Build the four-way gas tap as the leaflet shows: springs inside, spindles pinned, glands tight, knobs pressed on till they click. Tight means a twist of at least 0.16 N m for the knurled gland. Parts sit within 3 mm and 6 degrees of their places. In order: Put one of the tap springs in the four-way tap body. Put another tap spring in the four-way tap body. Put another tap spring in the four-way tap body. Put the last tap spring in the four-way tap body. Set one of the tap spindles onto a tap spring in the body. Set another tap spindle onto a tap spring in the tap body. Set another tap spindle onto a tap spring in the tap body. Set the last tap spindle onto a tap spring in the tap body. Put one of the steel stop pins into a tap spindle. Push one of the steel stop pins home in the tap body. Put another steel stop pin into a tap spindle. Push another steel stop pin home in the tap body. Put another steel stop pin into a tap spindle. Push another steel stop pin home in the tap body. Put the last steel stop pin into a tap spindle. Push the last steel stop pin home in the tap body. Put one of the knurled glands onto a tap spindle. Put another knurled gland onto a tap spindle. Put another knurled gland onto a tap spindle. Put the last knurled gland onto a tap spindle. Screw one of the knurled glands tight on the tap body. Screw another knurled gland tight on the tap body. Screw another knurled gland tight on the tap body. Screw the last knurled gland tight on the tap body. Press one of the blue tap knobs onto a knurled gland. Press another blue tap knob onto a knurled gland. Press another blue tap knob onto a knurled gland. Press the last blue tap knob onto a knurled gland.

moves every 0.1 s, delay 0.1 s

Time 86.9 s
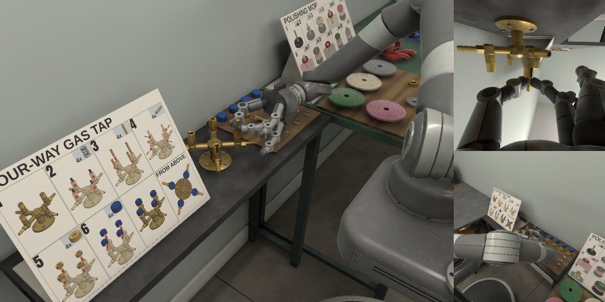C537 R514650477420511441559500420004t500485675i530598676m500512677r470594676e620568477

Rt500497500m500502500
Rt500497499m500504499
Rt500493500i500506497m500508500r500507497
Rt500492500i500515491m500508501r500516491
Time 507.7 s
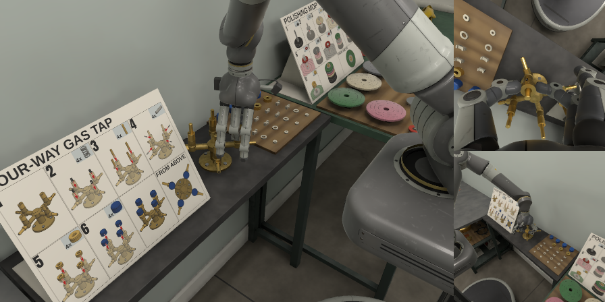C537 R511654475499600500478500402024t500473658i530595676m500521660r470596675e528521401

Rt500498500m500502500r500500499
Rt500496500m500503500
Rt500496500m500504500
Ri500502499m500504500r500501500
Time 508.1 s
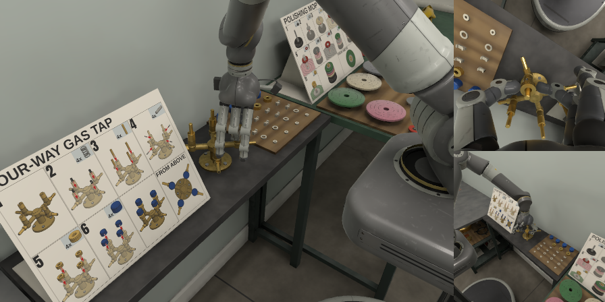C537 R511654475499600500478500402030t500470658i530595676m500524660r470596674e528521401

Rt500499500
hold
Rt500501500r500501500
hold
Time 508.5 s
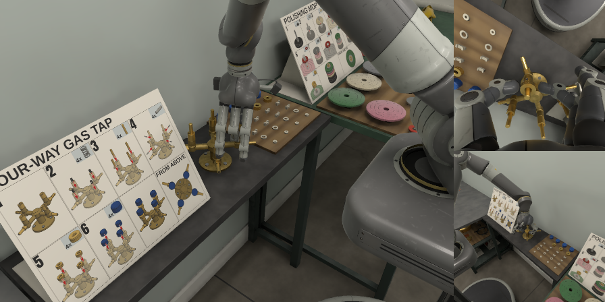C537 R511654475499600500478500402033t500470658i530596675m500526660r470598674e528521401

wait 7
R499500501500499500500
R499500501500498500500
R499500500
R499500500
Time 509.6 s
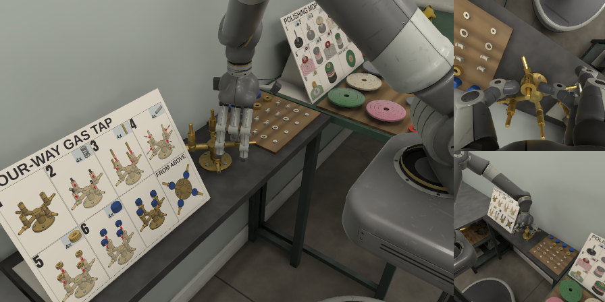C537 R511654475499600500480500402033t500470658i530596675m500526660r470598674e527521401

R499500500
hold
hold
R499500500r500499500
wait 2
Rt500505500i500529481m500496500r500527483
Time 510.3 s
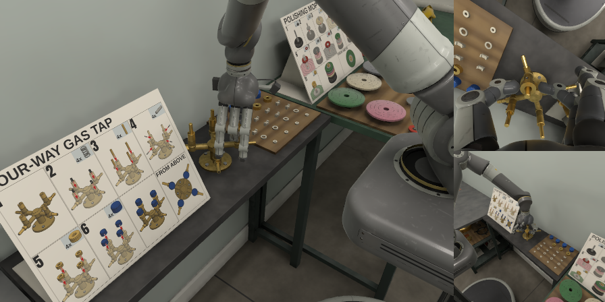C537 R511654475499600500480500402033t500470658i530596675m500526660r470597674e527521401

Rm500495500
Rt500505500m500495500
Rt500499500i500508493m500495500r500508493
R500500500t500499500m500499500
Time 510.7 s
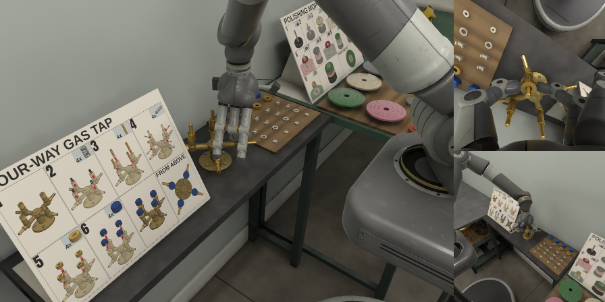C537 R510654475499600500480500402026t500473658i530624657m500522660r470624658e527521401

Rt500501499i500498501m500497498r500499500
Rt500504498i500493506m500494497r500493506
Ri500493506
Rt500504499i500492506r500492506
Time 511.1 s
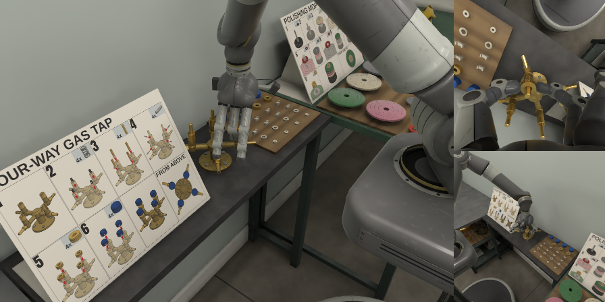C537 R510654475499600500480500402025t500473658i530619661m500521660r470620661e527522401

Rt500504499i500492506m500494498r500492506
Ri500492506r500492506
Ri500492505r500492505
Ri500492505r500492505
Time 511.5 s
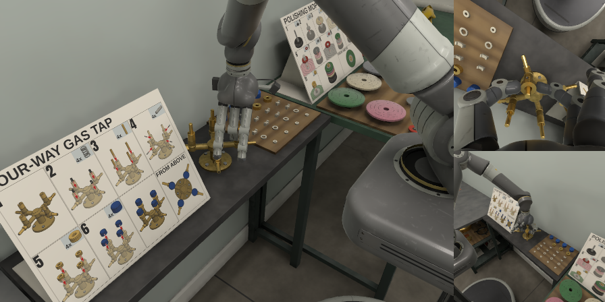C537 R510654475499600500480500402024t500473658i530610668m500521660r470610668e527522401

Ri500492505r500492505
Ri500492505r500492505
Ri500492504r500492505
Ri500493503r500494503
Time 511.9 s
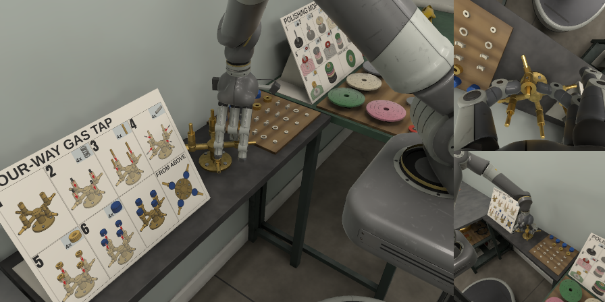C537 R510654475499600500480500402024t500473658i530601674m500521660r470603673e527521401

hold
Ri500496502
R500500500500500500500r500496502
hold
Rr500495502
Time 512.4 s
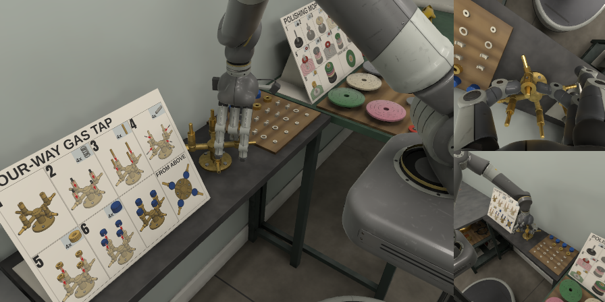C537 R510654475499600500481500402024t500473658i530595676m500521660r470600674e528521401

hold
hold
R500500500500500500500
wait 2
R500500500500503500500
R500500500500507500500
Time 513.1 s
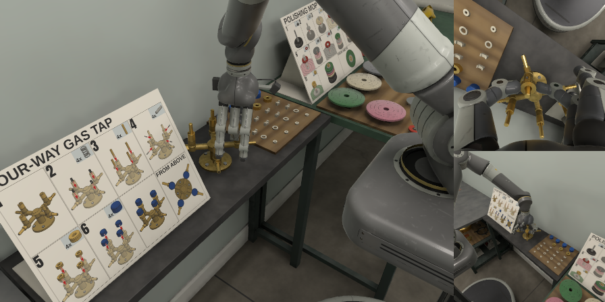C537 R510654475499600500480500402024t500473658i530594677m500521660r470597675e528521401

R500500501500510500500
R500500500500499500500
hold
hold
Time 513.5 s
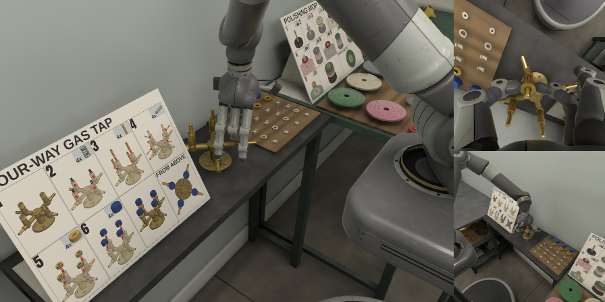C537 R511654475498600500479500402024t500473658i530594677m500520660r470598675e528521401

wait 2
Rt500504498m500496498
Rt500502499m500498499r500499501
Rt500499500m500501500r500499500
Rt500498500m500502500r500499500
Rt500497500m500503500r500499500
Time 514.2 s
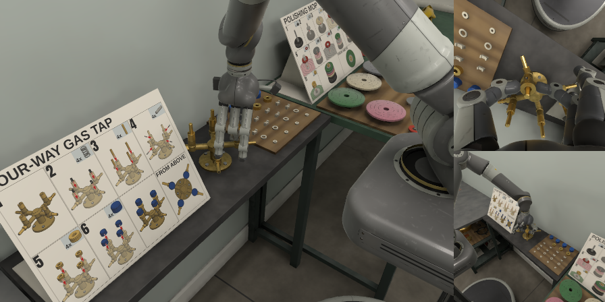C537 R511654475499600500478500402027t500471658i530594677m500522660r470598674e528521401

Rt500496500m500504500
Rt500496500
Rt500498500
Rt500501500
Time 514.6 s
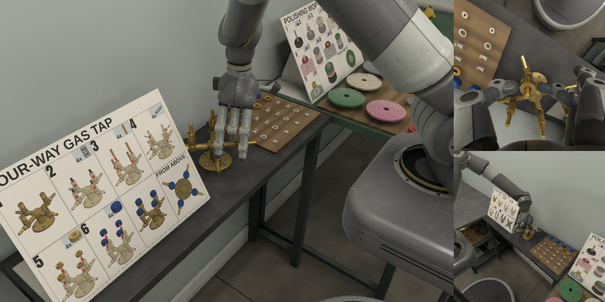C537 R511654475499600500478500402033t500469658i530594677m500525660r470598674e528521401

Rt500501500
Rr500499501
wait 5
Rr500498501
hold
hold
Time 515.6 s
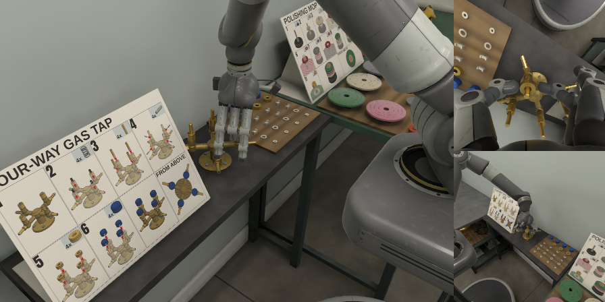C537 R511654475499600500478500402033t500469658i530594677m500525660r470598674e528521401

R500499501500498500500
R499498501500495500500t500499500i500507497m500504500r500504498
R499497500499492499500i500517491r500512493
R500494500499489499500i500517491m500503500r500520488
